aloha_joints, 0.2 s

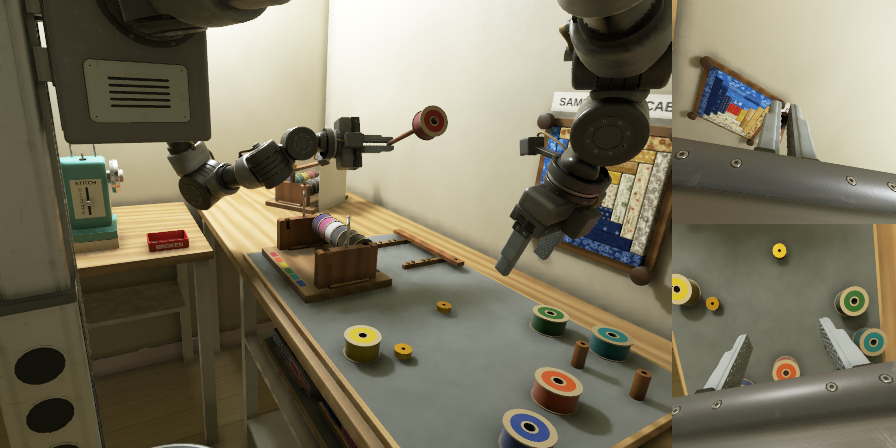R joints 101 68 -118 94 -55 20 -151, 493 -448 990, 10 39 -92, 99 -1 10, 76. L joints 23 3 -62 111 53 -35 -78, 580 -10 1091, 97 -25 0, 9 33 94, 9. Torso joints 826. Base. Camera -32 -771 1206, 51 80 -31, 85 -52 4
[0.399, 0.059, -1.075, 1.932, 0.929, -0.609, -1.367, 0.08, 1.758, 1.179, -2.067, 1.643, -0.967, 0.354, -2.642, 0.69, 0.826, 0.000, 0.000, 0.000]

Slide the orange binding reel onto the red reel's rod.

[0.396, 0.062, -1.076, 1.925, 0.925, -0.601, -1.355, 0.00, 1.715, 1.124, -2.156, 1.560, -0.966, 0.254, -2.695, 0.69, 0.830, 0.000, 0.000, 0.000]
